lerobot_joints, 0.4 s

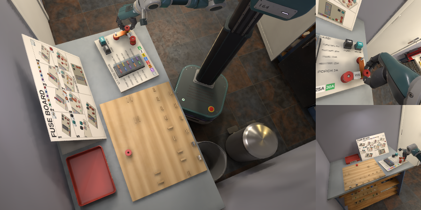R joints -25 -1 62 123 7 -74 26, 146 -529 66, 1 0 -100, 21 -98 0, 20, tips 13 28 124, 24 62 125, 5 63 126, -10 43 56, -22 42 51. Torso joints 872. Base. Camera 796 -244 1045, -32 -2 -95, -31 95 8
{"j1.pos": -24.8, "j2.pos": -1.1, "j3.pos": 62.0, "j4.pos": 122.6, "j5.pos": 7.0, "j6.pos": -74.1, "j7.pos": 25.6, "grip.pos": 21, "thumb_x.pos": 13.3, "thumb_y.pos": 27.9, "thumb_z.pos": 123.9, "index_x.pos": 24.1, "index_y.pos": 62.4, "index_z.pos": 125.1, "middle_x.pos": 5.4, "middle_y.pos": 63.4, "middle_z.pos": 125.6, "ring_x.pos": -10.4, "ring_y.pos": 43.2, "ring_z.pos": 56.0, "little_x.pos": -21.9, "little_y.pos": 41.6, "little_z.pos": 50.9, "t1.pos": 872.2, "forward.pos": 0.0, "left.pos": 0.0, "turn_left.pos": 0.0}

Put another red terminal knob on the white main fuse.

{"j1.pos": -3.2, "j2.pos": -0.6, "j3.pos": 60.6, "j4.pos": 116.1, "j5.pos": -32.5, "j6.pos": -97.5, "j7.pos": 59.2, "grip.pos": 5, "thumb_x.pos": 15.3, "thumb_y.pos": 41.4, "thumb_z.pos": 120.2, "index_x.pos": 22.9, "index_y.pos": 56.0, "index_z.pos": 123.2, "middle_x.pos": 5.4, "middle_y.pos": 55.0, "middle_z.pos": 122.4, "ring_x.pos": -10.5, "ring_y.pos": 43.5, "ring_z.pos": 55.9, "little_x.pos": -21.4, "little_y.pos": 41.2, "little_z.pos": 51.3, "t1.pos": 872.3, "forward.pos": 0.0, "left.pos": 0.0, "turn_left.pos": 0.0}
